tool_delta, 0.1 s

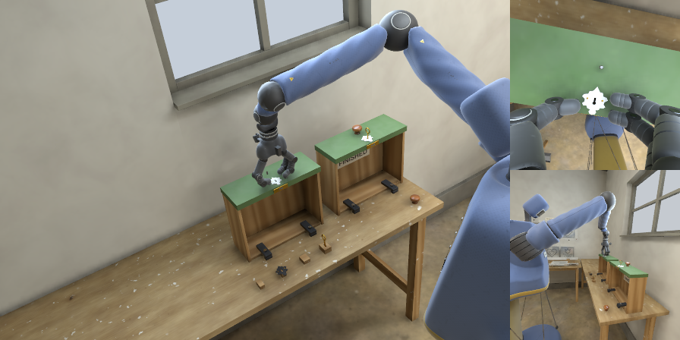R -72 976 1338, 0 100 0, 81 0 59, 43, tips 0 -34 159, 15 32 160, -15 32 160. Base. Camera 1268, -8 57 82, 99 15 0

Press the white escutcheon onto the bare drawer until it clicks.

R500500500500500500478t500511500i500488500m500488500 B500500500
